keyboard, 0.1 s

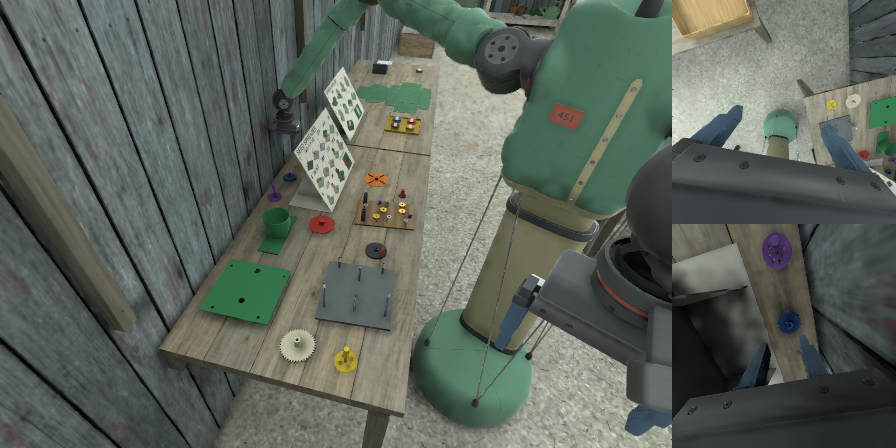R -199 770 1384, 0 100 0, -96 0 28, 40. L 228 333 165, 0 100 0, -74 0 67, 110. Base. Camera 944, 1 66 75, 100 -2 0

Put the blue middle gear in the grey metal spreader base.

R> a1 f22 w5
